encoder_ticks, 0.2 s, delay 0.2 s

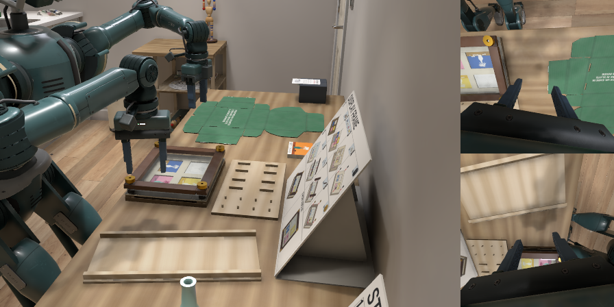R joints 93 50 -82 118 -83 98 144, 390 -184 155, 0 1 -100, -97 -25 0, 60. L joints 128 65 -123 117 -76 85 -148, 389 296 154, 0 0 -100, 27 96 0, 60. Torso joints 329. Base. Camera 723 -1060 588, -16 90 -40, 99 17 0
3103,2619,1118,3393,1100,3163,3690,60,3499,2787,648,3384,1186,3012,363,60,329,0,0,2048

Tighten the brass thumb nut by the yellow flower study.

done
